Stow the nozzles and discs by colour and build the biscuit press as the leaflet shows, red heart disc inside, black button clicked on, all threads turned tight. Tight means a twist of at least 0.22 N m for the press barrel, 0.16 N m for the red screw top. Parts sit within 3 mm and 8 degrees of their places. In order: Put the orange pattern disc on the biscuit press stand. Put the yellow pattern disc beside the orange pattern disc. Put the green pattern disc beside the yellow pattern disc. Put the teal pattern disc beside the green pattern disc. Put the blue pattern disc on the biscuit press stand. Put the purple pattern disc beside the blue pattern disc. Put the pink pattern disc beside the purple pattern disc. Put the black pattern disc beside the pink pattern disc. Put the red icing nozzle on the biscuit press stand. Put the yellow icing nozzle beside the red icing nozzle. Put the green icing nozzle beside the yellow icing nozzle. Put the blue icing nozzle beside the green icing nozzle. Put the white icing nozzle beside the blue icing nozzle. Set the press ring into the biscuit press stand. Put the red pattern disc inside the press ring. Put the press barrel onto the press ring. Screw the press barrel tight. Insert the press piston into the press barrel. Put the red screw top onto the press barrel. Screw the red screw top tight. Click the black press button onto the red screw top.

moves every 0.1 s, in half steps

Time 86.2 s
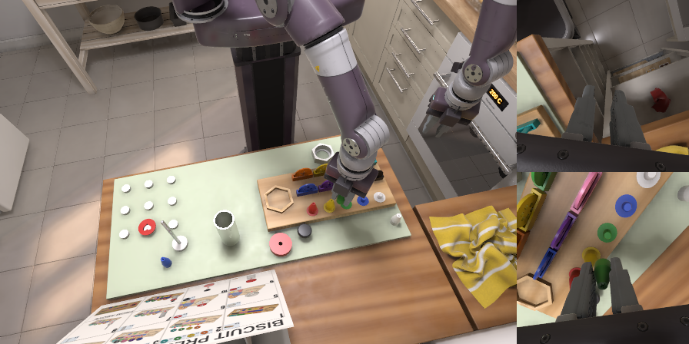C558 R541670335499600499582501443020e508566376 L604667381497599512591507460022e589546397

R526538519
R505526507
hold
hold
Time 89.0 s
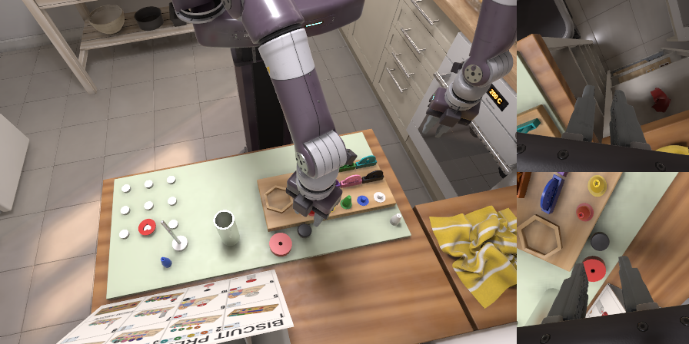C558 R514659316500600500577500436038e491558366 L604667381497599512591507460022e589546397

R377492437499508502500
R374494444499506502500
R370496452499506502500
R367500462499508502500
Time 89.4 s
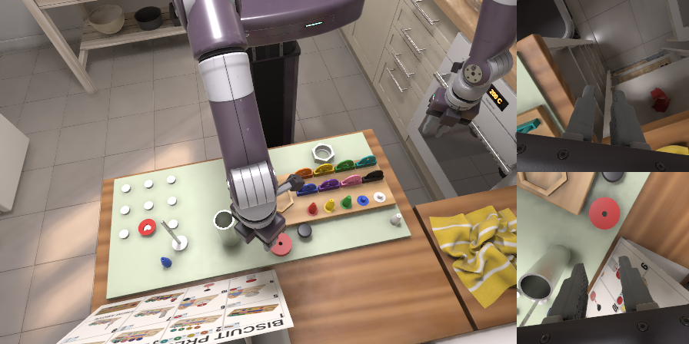C558 R491658305500600501574500432038e475560359 L604667381497599512591507460022e589546397

R364502471499508502500
R362504479499508502500
R362508489499508502500
R362508492499508502500
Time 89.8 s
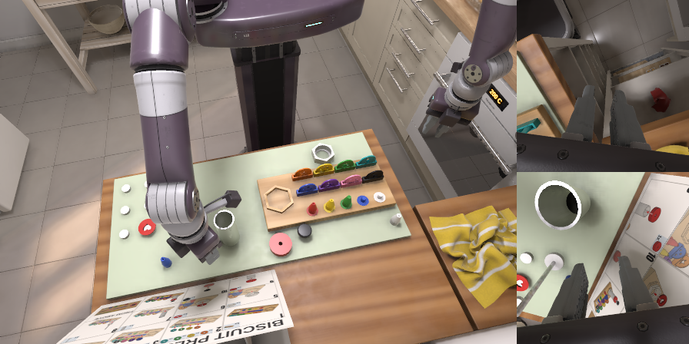C558 R459659299500600500569500428038e458562357 L604667381497599512591507460022e589546397

R365514498499508502500
R383542508500506500500
R409568514500504500500
R447568515
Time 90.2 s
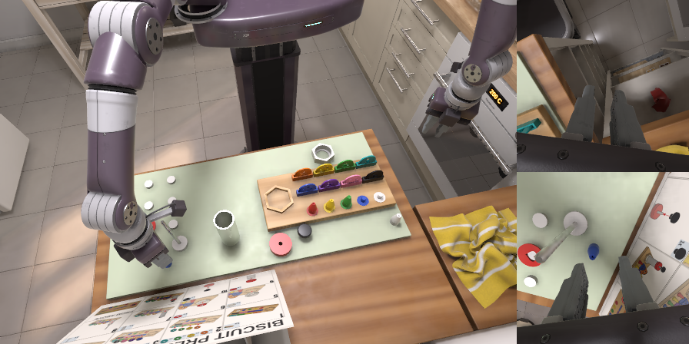C558 R434668300501600501566500424038e444571357 L604667381498599512591507460022e589546397

R481554516
R498530511
hold
hold
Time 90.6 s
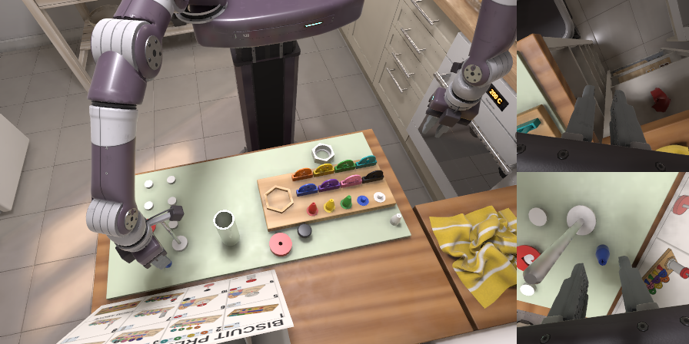C558 R432675302500600500565500424038e442576357 L604667381497599512591507460022e589546397

hold
R499514502
R499534502
R500552503499500502500
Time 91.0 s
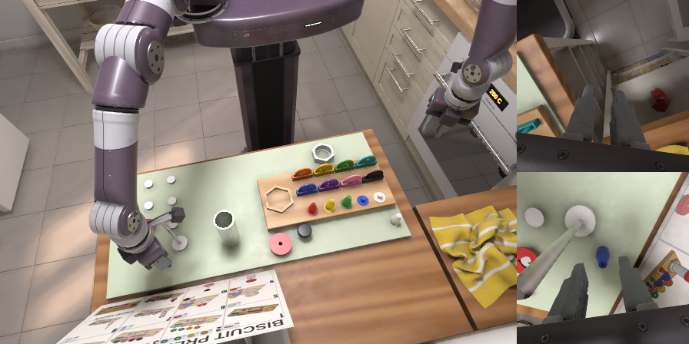C558 R431679302500600500565500424038e442580357 L604667381498599512591507460022e589546397

R500558503
R500550503
R500532503498500499478
R499514504
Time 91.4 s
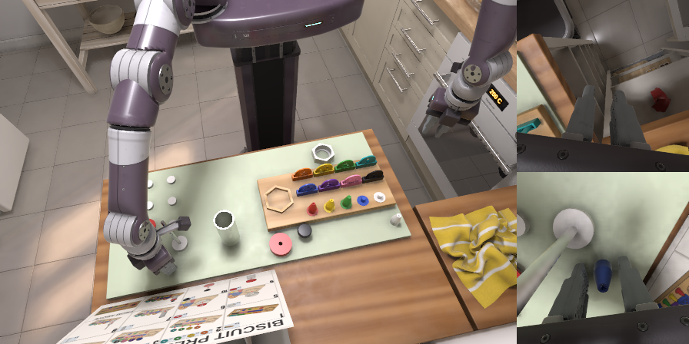C558 R431689302500600500565500424024e443591358 L604667381498599512591507460022e589546397

hold
R500500503
R500496503
R500480503500500500496
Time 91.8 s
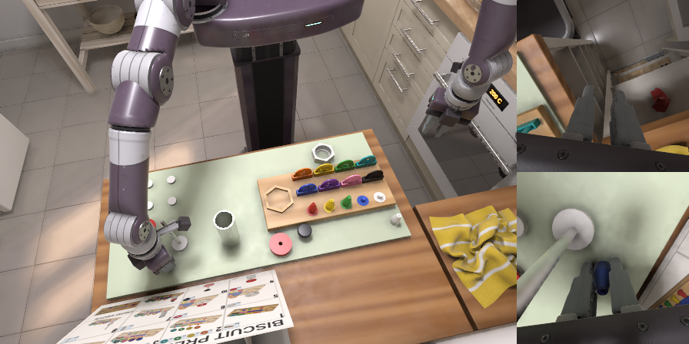C558 R431690302500600500565500424020e442592358 L604667381497599512591507460022e589546397

R499454502
R500416503
R502386504
R502370504
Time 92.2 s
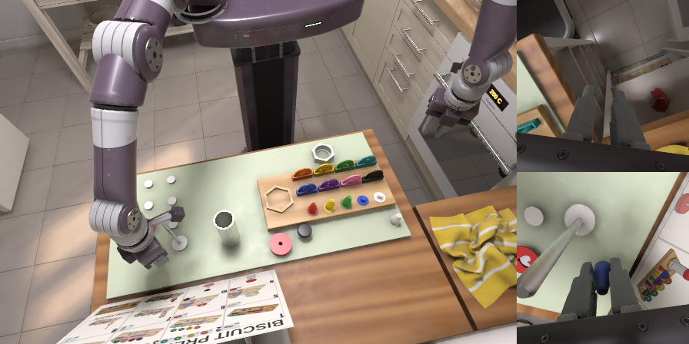C558 R431674302500600499565499424020e442574357 L604667381498599512591507460022e589546397

R507370504
R533378505
R564398505
R595440505
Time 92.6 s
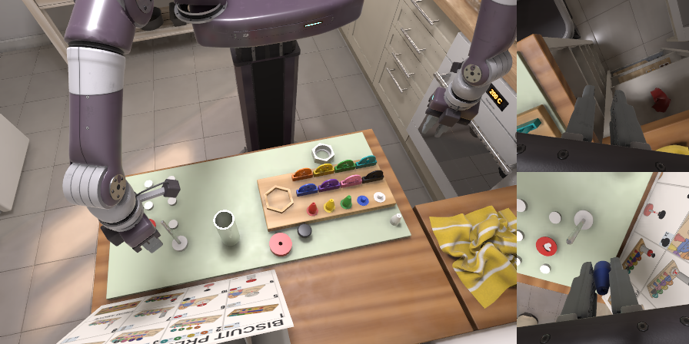C558 R438649302500600499565499424020e447553361 L604667381498599512591507460022e589546397

R621480506
R632506505
R631514507
R630518511
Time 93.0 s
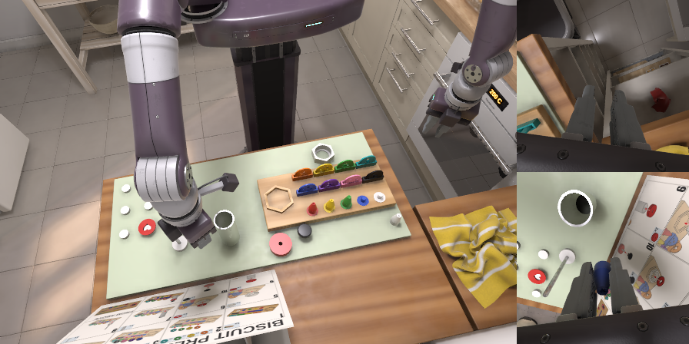C558 R465648303499600500565501424020e462551361 L604667381498599512591507460022e589546397

R629518516
R628520523
R628522528
R625526536
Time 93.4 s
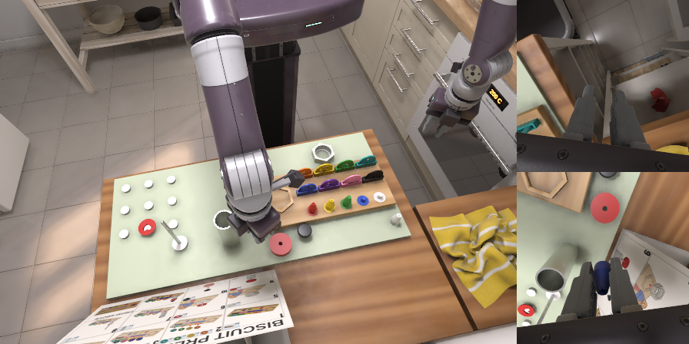C558 R489652306499600500565500424020e478555362 L604667381498599512591507460022e589546397

R621526543
R618528553
R615530559
R611532564
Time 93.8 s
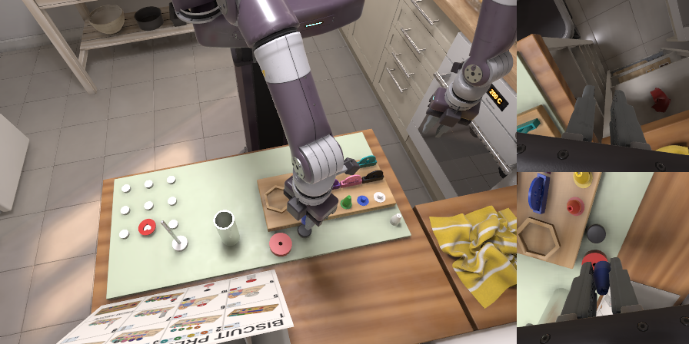C558 R519659317499600500565500424020e493560367 L604667381497599512591507460022e589546397

R609532567
R607532568
R607532568
R602540566
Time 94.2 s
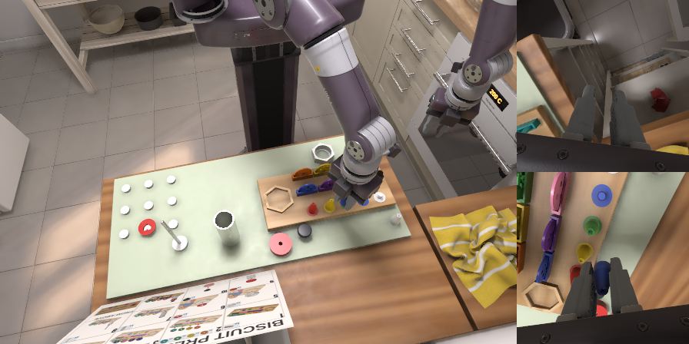C558 R542666331499600500565501424020e508567374 L604667381497599512591507460022e589546397

R590546558
R558546539
R526542519
R505526507
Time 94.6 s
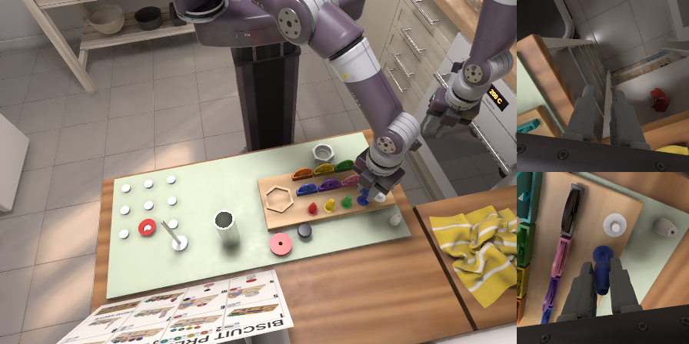C558 R556676339499600500565501424020e515579379 L604667381497599512591507460022e589546397

R499508502
hold
hold
R499510502
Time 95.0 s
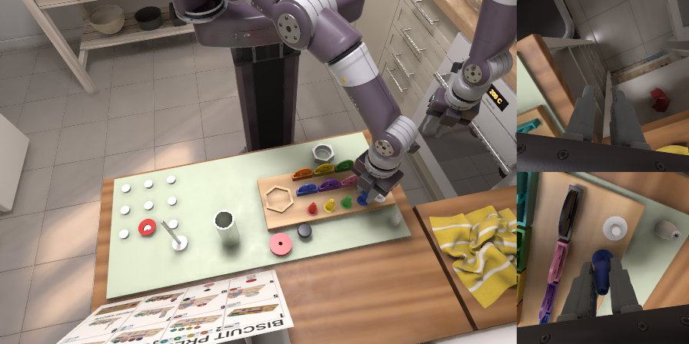C558 R556678339500600500565500424020e515581380 L604667381497599512591507460022e589546397

R497522500502500501500
R497528500
R496526502
R497516503
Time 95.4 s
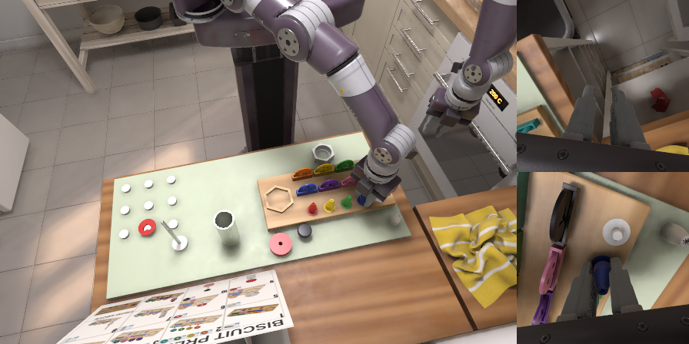C558 R556683339499600501565501424020e515588380 L604667381497599512591507460022e589546397

R499506502500500500514
hold
R496498502
hold
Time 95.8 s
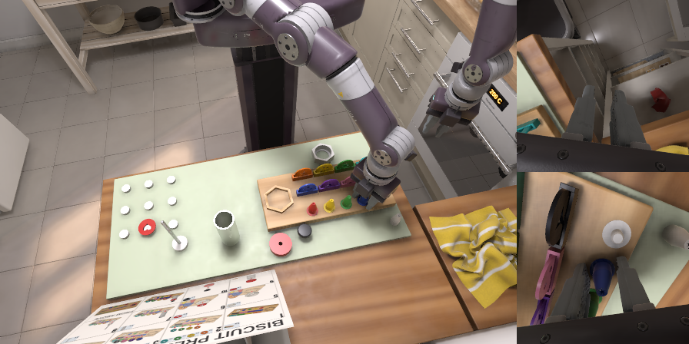C558 R556684339499600501565502424034e515590380 L604667381497599512591507460022e589546397

R496494502
R497478503
R497458503 L497496500500500500516
R497440503 L491492489
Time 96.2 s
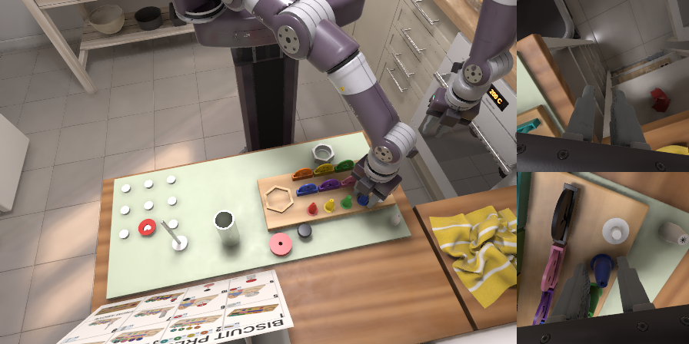C558 R556680339499600501565501424034e515584379 L604667381497599512591507460026e589546397

R496426502 L481488470498504499500
R489422504500500500500 L464488438496508499500
R479424503500500500524 L448494408493510499500
R462430504 L439500393492510501500
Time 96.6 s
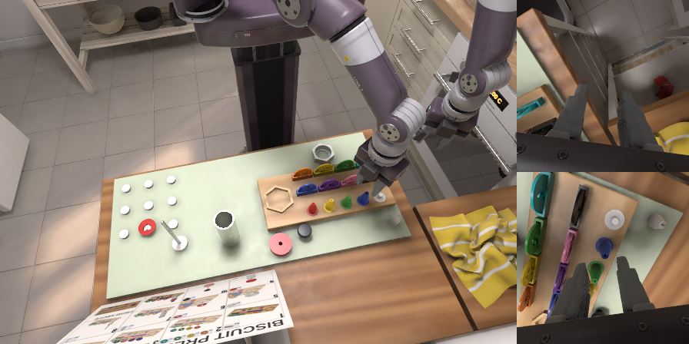C558 R554664339499600500565500424034e514567380 L597666368499599510589506456038e582547392

R441440507 L438504388492510501500
R410458513 L438510388490510499500
R383476513 L439516390490512499500
R369490514 L439520393490510499500
